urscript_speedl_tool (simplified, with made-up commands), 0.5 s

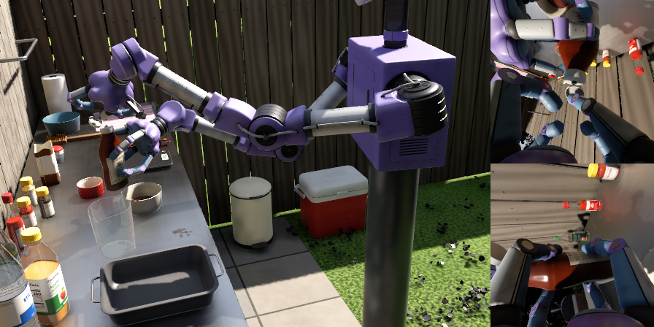R -439 595 1396, -64 24 -73, 65 68 -34, 62, tips 0 -40 177, 41 -2 177, -4 42 177, -45 3 178. L -462 458 1414, -56 70 44, 10 59 -80, 14, tips 0 0 178, 34 0 132, 0 -34 132, -34 0 132. Camera 810, -2 41 91, 100 6 0

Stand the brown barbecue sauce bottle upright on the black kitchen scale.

right: speedl(in_tool([0.000, 0.000, 0.000, 0.00, 0.00, 0.00]), a=5)
right: rq_move(194)
right: set_thumb([0.000, 0.000, 0.000])
right: set_index([0.000, 0.000, 0.000])
right: set_middle([0.000, 0.000, 0.000])
right: set_ring([0.000, 0.000, 0.000])
left: speedl(in_tool([-0.003, 0.000, 0.024, 0.00, 0.00, 0.00]), a=5)
left: rq_move(236)
left: set_thumb([0.000, 0.001, 0.002])
left: set_index([0.000, 0.000, 0.000])
left: set_middle([0.000, 0.000, 0.000])
left: set_ring([0.000, 0.000, 0.000])
